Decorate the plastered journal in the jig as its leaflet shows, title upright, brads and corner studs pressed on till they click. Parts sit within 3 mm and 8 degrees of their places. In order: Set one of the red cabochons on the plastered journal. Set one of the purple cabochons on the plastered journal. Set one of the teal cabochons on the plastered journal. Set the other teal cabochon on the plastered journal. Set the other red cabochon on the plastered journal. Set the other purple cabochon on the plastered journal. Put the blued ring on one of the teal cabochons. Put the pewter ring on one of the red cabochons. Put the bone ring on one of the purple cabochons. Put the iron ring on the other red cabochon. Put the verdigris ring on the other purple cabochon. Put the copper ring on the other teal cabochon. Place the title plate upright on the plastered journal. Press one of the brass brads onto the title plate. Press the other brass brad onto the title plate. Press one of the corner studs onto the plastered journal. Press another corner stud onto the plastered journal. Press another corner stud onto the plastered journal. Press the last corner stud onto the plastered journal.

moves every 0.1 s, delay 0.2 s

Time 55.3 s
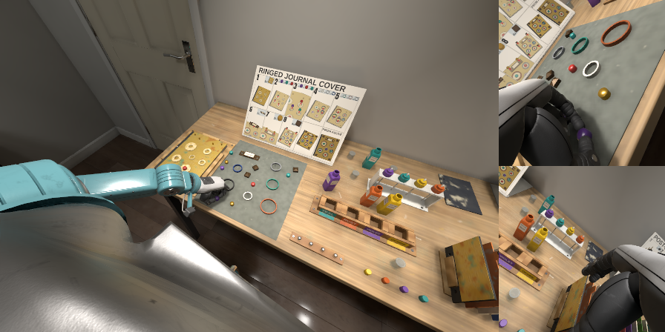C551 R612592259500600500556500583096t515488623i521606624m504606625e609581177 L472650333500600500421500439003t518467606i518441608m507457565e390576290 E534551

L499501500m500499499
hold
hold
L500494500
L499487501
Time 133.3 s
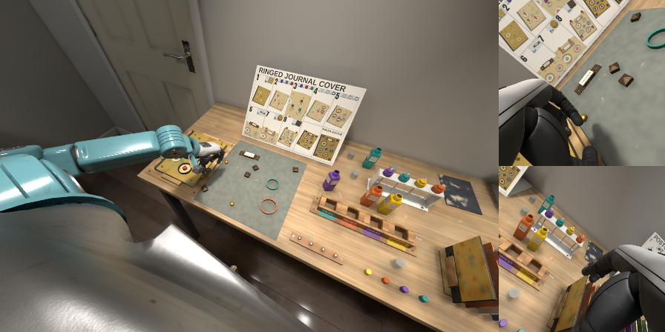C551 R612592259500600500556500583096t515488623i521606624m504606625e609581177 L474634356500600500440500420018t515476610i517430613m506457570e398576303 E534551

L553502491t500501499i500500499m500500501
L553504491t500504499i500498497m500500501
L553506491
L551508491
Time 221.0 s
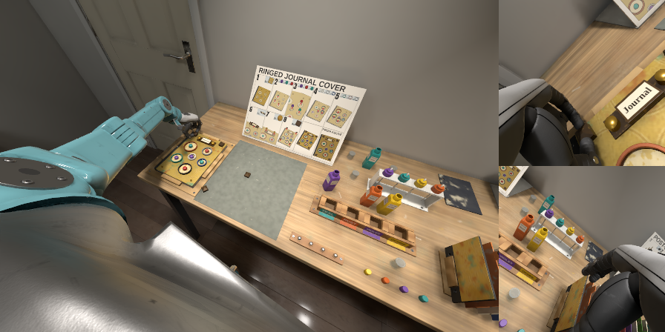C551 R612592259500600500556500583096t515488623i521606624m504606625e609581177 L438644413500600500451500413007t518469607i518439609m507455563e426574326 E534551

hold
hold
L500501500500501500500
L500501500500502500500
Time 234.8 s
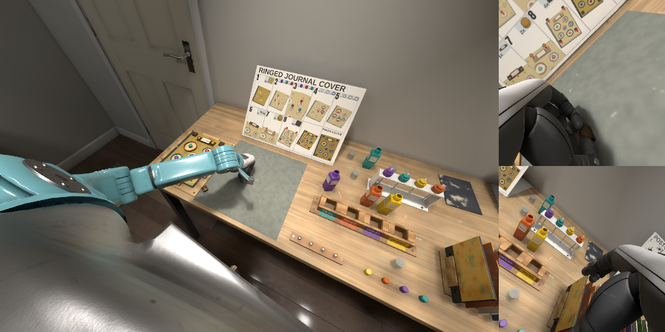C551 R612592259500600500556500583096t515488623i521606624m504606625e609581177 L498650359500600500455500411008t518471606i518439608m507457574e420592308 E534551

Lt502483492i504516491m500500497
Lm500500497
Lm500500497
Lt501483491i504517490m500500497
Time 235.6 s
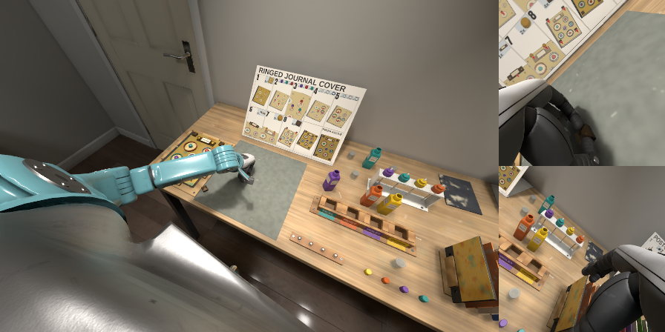C551 R612592259500600500556500583096t515488623i521606624m504606625e609581177 L498650359500600500454500411007t518469607i518439608m507456566e420592308 E534551

L497482500m500499498
L491478499
L479475496
L466476494
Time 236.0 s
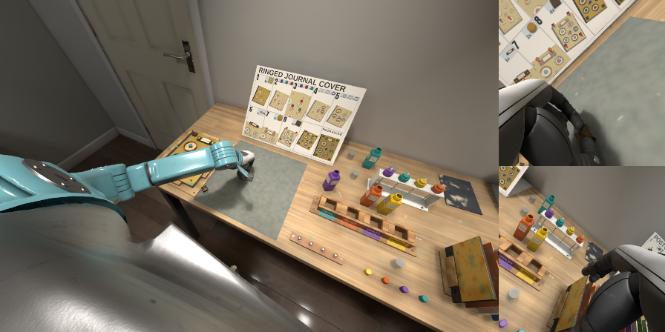C551 R612592259500600500556500583096t515488623i521606624m504606625e609581177 L497643358500600500454500411007t519470607i518439608m507456563e417590309 E534551

L457480493
L453486492
L451491491
L451494491e464437499
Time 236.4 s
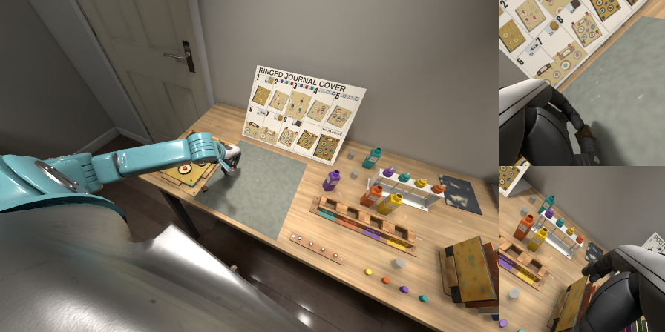C551 R612592259500600500556500583096t515488623i521606624m504606625e609581177 L480635355500600500455500411007t519470607i518439608m507455563e401576307 E534551

L453498492500499501500e475430506
L457500493e492421517
L461503493500500500500e507423524
L460506493e512438518
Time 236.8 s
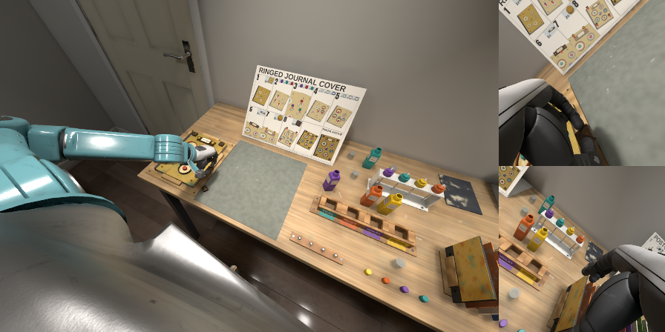C551 R612592259500600500556500583096t515488623i521606624m504606625e609581177 L461633352500600501455501411007t519470607i518439608m507455563e391547310 E534551

L467509492498500500500
L477510495
L488508498
L496504500
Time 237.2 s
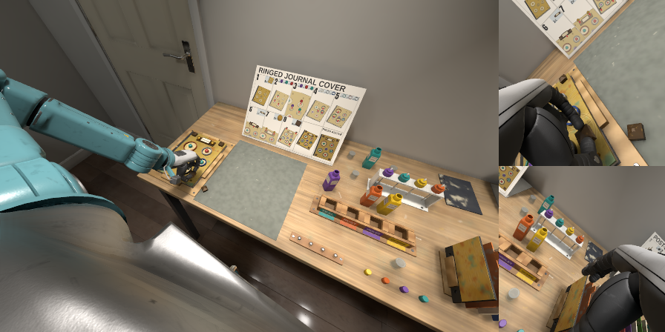C551 R611592257500600500555500584096t515488623i521606624m504606625e610580175 L446636344500600500456500410007t519470607i518439608m507455563e392531308 E534551

hold
L500500500
hold
L500501500
L500506501500501500500
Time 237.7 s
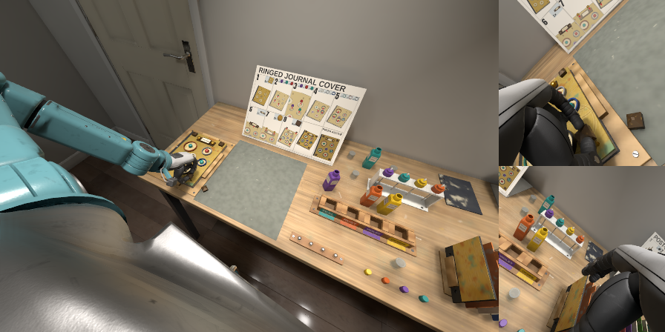C551 R611592257500600500555500584096t515488623i521606624m504606625e610580175 L445637345500600500456500410007t519470607i518439608m507455563e392531308 E534551

L500511501500502500500
L499512500
L499511500500501500500
L500509500
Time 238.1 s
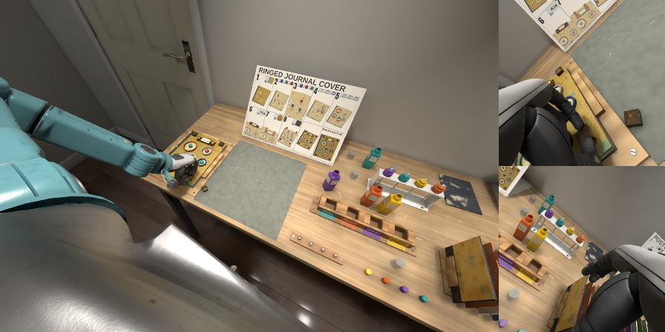C551 R611592257500600500555500584096t515488623i521606624m504606625e610580175 L444641345500600500455500411007t519470607i518439608m507455563e391536307 E534551

L501508500
hold
L501502500
hold
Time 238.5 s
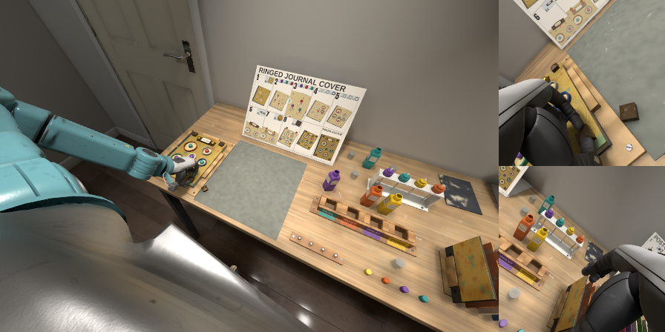C551 R612592259500600500556500583096t515488623i521606624m504606625e609581177 L446644350500600499453499412007t519469607i518439608m507455563e391540311 E534551

hold
hold
L501504500
L501508500
L500511500
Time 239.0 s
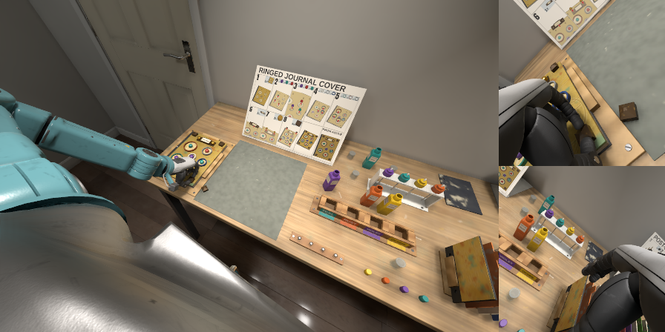C551 R612592259500600500556500583096t515488623i521606624m504606625e609581177 L446644350500600500453500412007t519469607i518439608m507455563e391541311 E534551

L501513499
L501513499500500500500
hold
L500507500
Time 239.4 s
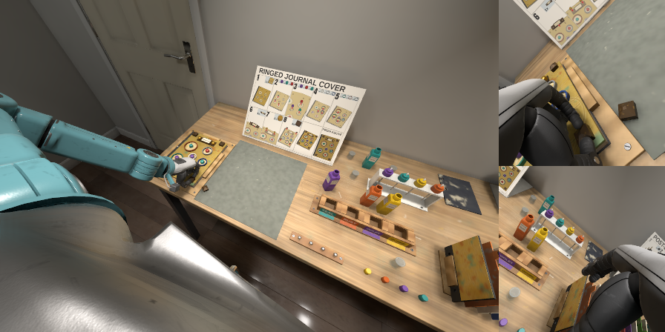C551 R611592257500600500555500583096t515488623i521606624m504606625e610581176 L445645346500600501454500411008t518470606i518439607m507455563e390543306 E534551

L500502499
L500498499
L501496499
L501495500
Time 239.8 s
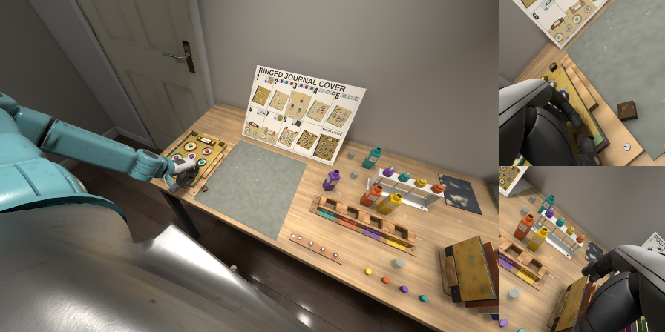C551 R611592257500600500555500583096t515488623i521606624m504606625e610580175 L444645345500600500454500411008t518470607i518439608m507455563e390541306 E534551

hold
hold
hold
Lt501487494i503513493
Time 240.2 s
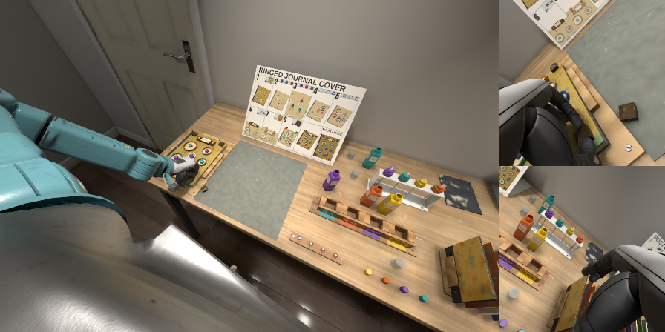C551 R612592259500600500556500583096t515488623i521606624m504606625e609581177 L446644350500600500453500412007t518470607i518439609m507455563e391540311 E534551

Lt500495498i501505498
Lt500501500i500499500
Lt500502500i499498500
Lt500503501i499497500
Lt500503500i499497500
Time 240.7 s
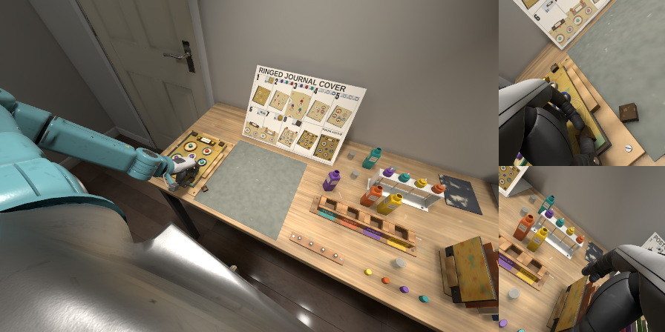C551 R612592259500600500556500583096t515488623i521606624m504606625e609581177 L447644350500600500453500412009t518471608i518439609m507455563e391540311 E534551

Lt499505500i499494499m500501505
Lt499502499m500502507
Lm500501507
Lt500499499m499500506
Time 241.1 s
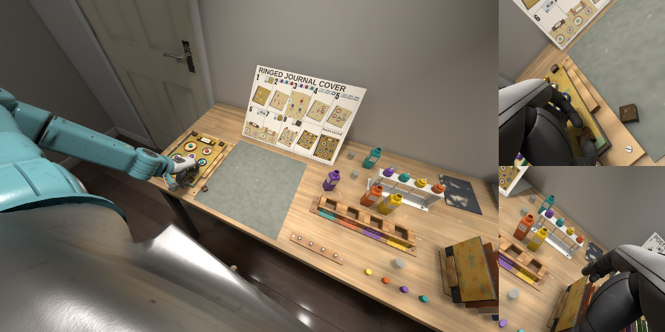C551 R612592259500600500556500583096t515488623i521606624m504606625e609581177 L447644350500600500453500412016t517475608i517433608m507457567e391540311 E534551

Lm499499504
Lm500499503
hold
Lm500500501
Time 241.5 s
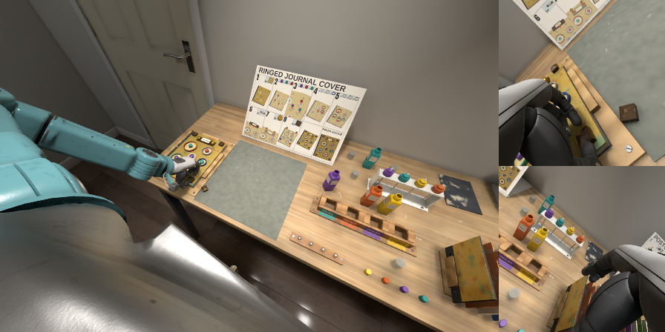C551 R612592259500600500556500583096t515488623i521606624m504606625e609581177 L447644350500600500453500412016t518474607i517432608m506456574e391540312 E534551

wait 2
L500496500
L500491499t500499500i500501500
L502487499500502500500
L504486498500504500500
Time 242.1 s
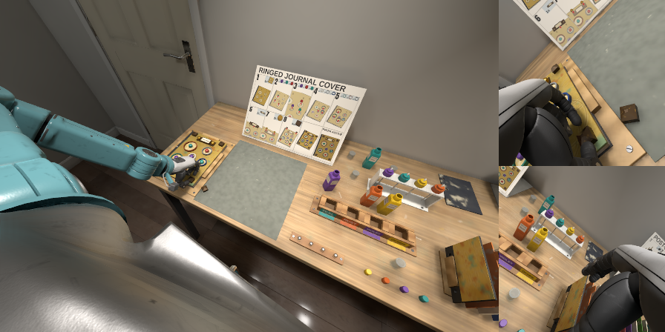C551 R612592259500600500556500583096t515488623i521606624m504606625e609581177 L447642350500600500453500412015t518474607i517432608m506456574e392538312 E534551

L508489495500508500500
L511493493500512500500
L513497493500516500500
L514500492499519500500
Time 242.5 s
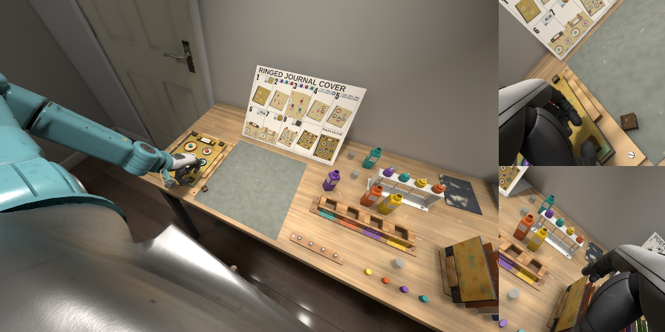C551 R612592259500600500556500583096t515488623i521606624m504606625e609581177 L450638348500600500443500418014t518474607i517432608m506456574e393532314 E534551

L514503492499519500500
L513504493500518500500
L512505493500516499500
L511507494500514499500
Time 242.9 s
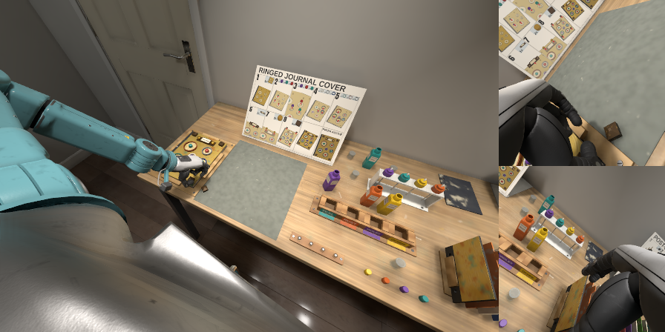C551 R612592259500600500556500583096t515488623i521606624m504606625e609581177 L455638345499600500424500435014t518474607i517432608m506456574e394534315 E534551

L508510496500511500500
L505511497500507500500
L502507499
hold
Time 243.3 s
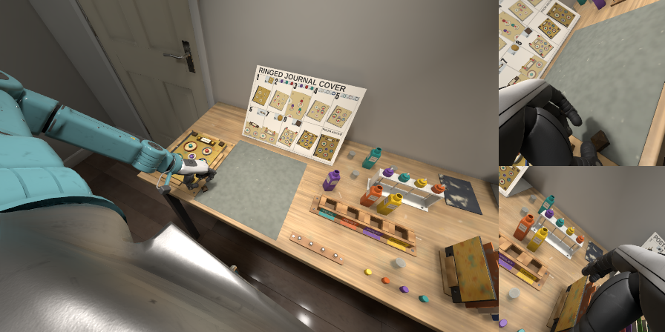C551 R612592259500600500556500583096t515488623i521606624m504606625e609581177 L459642343500600500414500449014t518474607i517432608m506456574e395538316 E534551

hold
hold
L500506501
L500511501e506506505
L498513501500500501500e511502511
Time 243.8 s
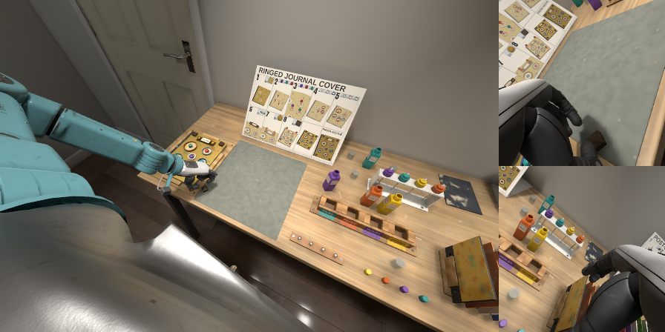C551 R612592259500600500556500583096t515488623i521606624m504606625e609581177 L459643343500600500414500449014t518474607i517432608m506456574e395540316 E534551

L500511501e517495517
L500511501500499501500e525491523
L501508500500500500500e532489526
L502504500500500499500e522491517
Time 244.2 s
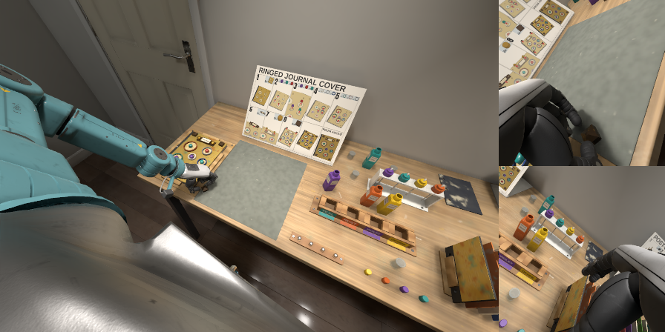C551 R612592259500600500556500583096t515488623i521606624m504606625e609581177 L459648343499600500414499449014t518474607i517432608m506456574e402539322 E534551

Le510497507
hold
Lt500498500i501503500
Lt500496500i501505500
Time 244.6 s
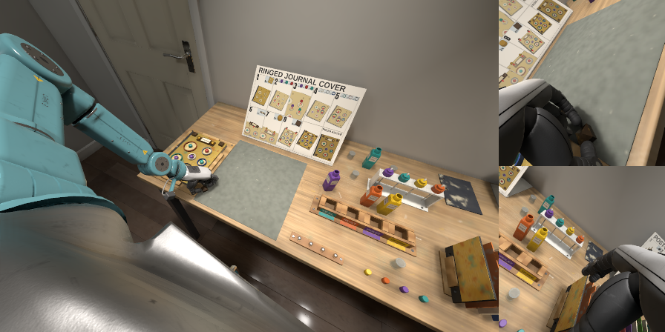C551 R611592257500600500555500583096t515488623i521606624m504606625e610580175 L457649338500600500415500448014t518474607i517432608m506456574e406536321 E534551

Lt500496500i501505500
Lt500497500i500505500
Lt500498500i500505500
Lt500502499i500501499
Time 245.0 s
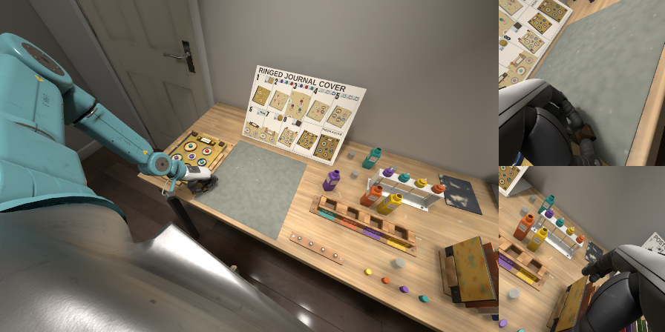C551 R612592259500600500556500583096t515488623i521606624m504606625e609581177 L459649343500600500414500449008t518470607i518437608m506456574e408537327 E534551

Lt500496497i501506496m500500499
Lt501490495i502510494m500500497
Lt501491496
Lt501489496i502512495m500500497
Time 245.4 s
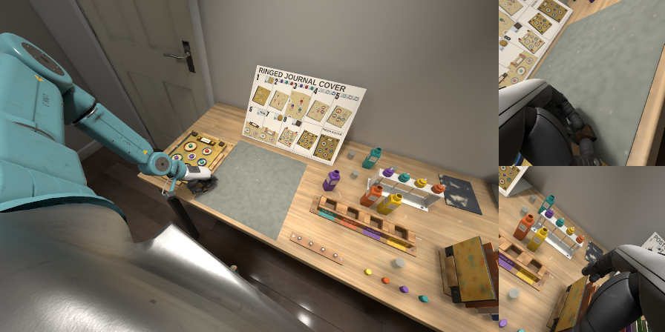C551 R611592257500600500555500583096t515488623i521606624m504606625e610580175 L457649338500600500415500448008t518470606i518439607m506457573e406536321 E534551

Li502512494m500500497
Lt501489495i503513493m500500497
Lt501488494m500500497
Li503514492m500500497
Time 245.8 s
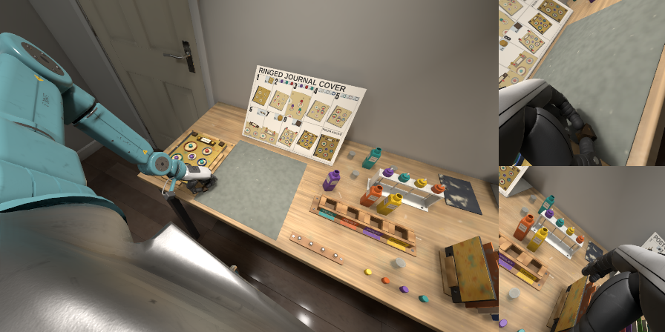C551 R612592259500600500556500583096t515488623i521606624m504606625e609581177 L459649343500600500414500449007t518469607i518439608m506456569e408536327 E534551

L500497499t500487493m500500497
L500492499i500515491
L498485501t500486493m500499498
L494479503t501486492i500516490
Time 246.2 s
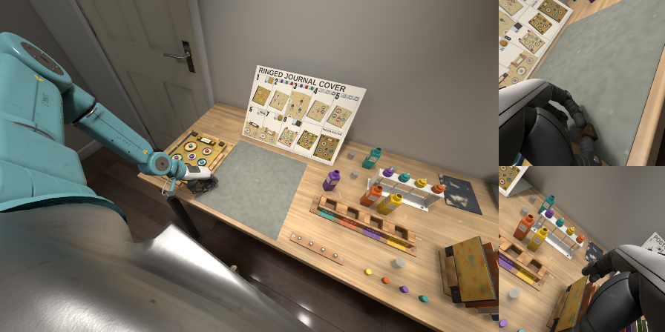C551 R612592259500600500556500583096t515488623i521606624m504606625e609581177 L459648343500600500414500449006t518469606i522439609m506456566e407535326 E534551

Re500500501 L486476507500497500500e486479487
L476476512500492500500e484479483
L467479517500488500500e484479482
L463484519500485500500t502485491m500500499
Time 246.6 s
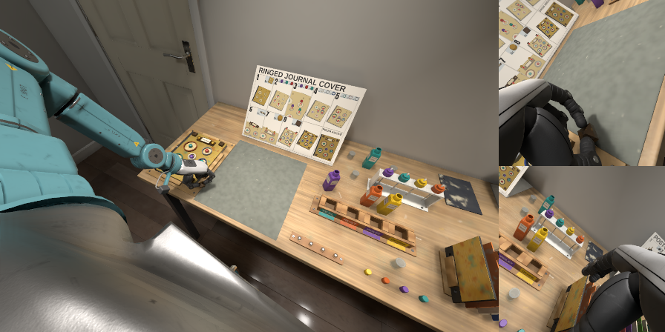C551 R612592259500600500556500583096t515488623i521606624m504606625e609581177 L455640345500600500416500446007t518469607i524439609m506455564e401527321 E534551

L460488520500482500500
L460493520500482500500e488493485
L460496520500482501500e487500485
L459499521500482501500e486503484
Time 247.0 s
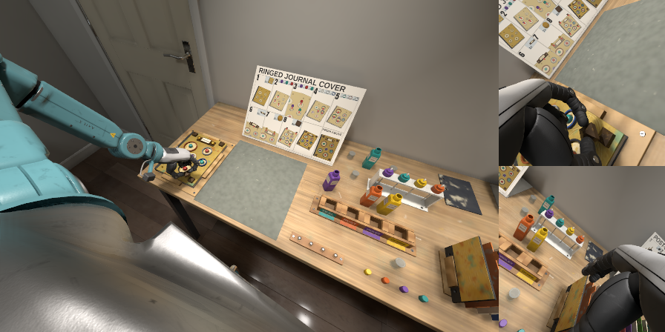C551 R612592259500600500556500583096t515488623i521606624m504606625e609581177 L440634353501600500430500429007t518469607i525439609m506455563e396523314 E534551

L458501521500483501500e487508486
L460505520500486500500i497516489e486513485
L466507517500491500500e487518486
L477510511e490520489
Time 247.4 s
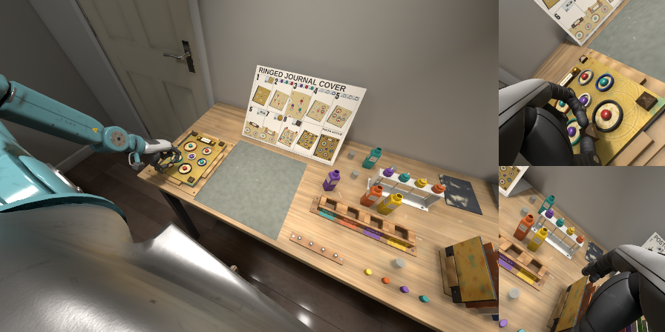C551 R612592259500600500556500583096t515488623i521606624m504606625e609581177 L423633361500600500450500414007t518469607i524439609m506455563e389526308 E534551

L487510506t503485491i503516491e493516493
Le497509496
hold
hold
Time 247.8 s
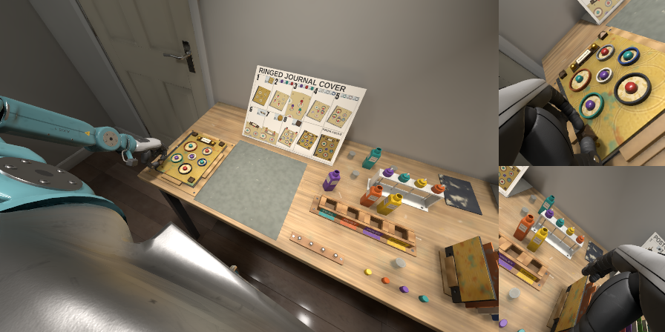C551 R612592259500600500556500583096t515488623i521606624m504606625e609581177 L415637365500600499454499411007t519469608i518439608m506455563e386533304 E534551

hold
L498502501501501500500
L499505502500503500500e495512494
L500507502500505500500e494517492
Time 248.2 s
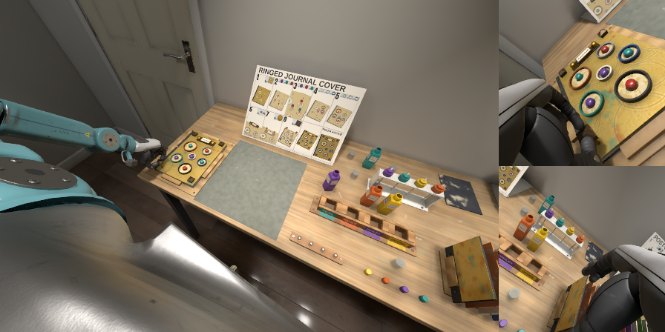C551 R612592259500600500556500583096t515488623i521606624m504606625e609581177 L414637365500600500454500411007t519469607i518439609m506455563e386533304 E534551

Re500502501 L502507502500505500500e496517493
Re499501501 L501508501500505500500e497514495
L501507501500504500500
L501508500t501484490i503516490
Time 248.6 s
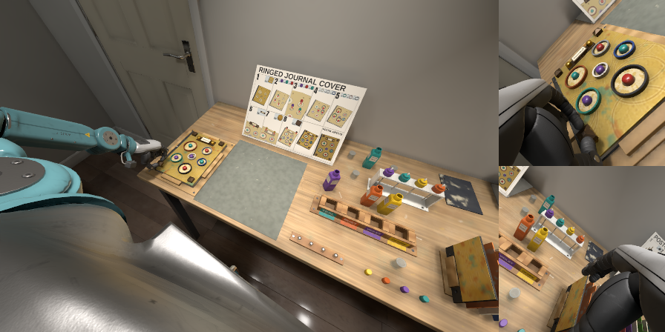C551 R612592259500600500556500583096t515488623i521606624m504606625e609581177 L414640366499600500449499414007t519469607i518439609m506455563e384539301 E534551

L501508501500501500500
L500506501
L501504500
L501503500500500500500t502485493
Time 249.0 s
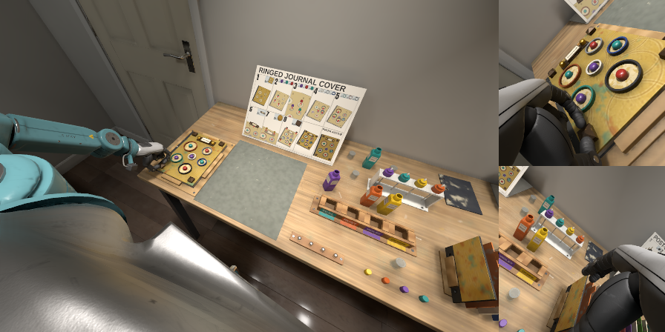C551 R612592259500600500556500583096t515488623i521606624m504606625e609581177 L414643366500600500446500416007t519469606i522439609m506455563e385542301 E534551

hold
hold
L502501500500499500500
L502501500500498500500
